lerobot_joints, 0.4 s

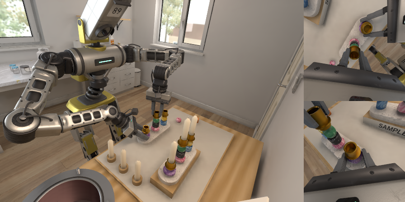R joints 62 43 -97 123 -164 42 57, 409 -5 869, 52 60 -61, 76 -65 0, 45. L joints 95 28 -95 104 -87 86 5, 411 72 959, 0 0 -100, -94 -33 0, 28. Torso joints 410. Base. Camera 782 -468 1372, -53 70 -47, 77 63 7
{"right_j1.pos": 62.4, "right_j2.pos": 42.6, "right_j3.pos": -96.8, "right_j4.pos": 122.6, "right_j5.pos": -163.9, "right_j6.pos": 41.8, "right_j7.pos": 57.0, "right_grip.pos": 41, "left_j1.pos": 94.7, "left_j2.pos": 28.5, "left_j3.pos": -95.0, "left_j4.pos": 104.2, "left_j5.pos": -86.5, "left_j6.pos": 86.1, "left_j7.pos": 4.9, "left_grip.pos": 25, "t1.pos": 410.2, "forward.pos": 0.0, "left.pos": 0.0, "turn_left.pos": 0.0}

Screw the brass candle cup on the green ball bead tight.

{"right_j1.pos": 62.4, "right_j2.pos": 42.6, "right_j3.pos": -96.8, "right_j4.pos": 122.5, "right_j5.pos": -163.7, "right_j6.pos": 41.8, "right_j7.pos": 57.0, "right_grip.pos": 31, "left_j1.pos": 93.8, "left_j2.pos": 28.6, "left_j3.pos": -93.8, "left_j4.pos": 104.0, "left_j5.pos": -86.9, "left_j6.pos": 87.2, "left_j7.pos": -39.4, "left_grip.pos": 0, "t1.pos": 410.3, "forward.pos": 0.0, "left.pos": 0.0, "turn_left.pos": 0.0}
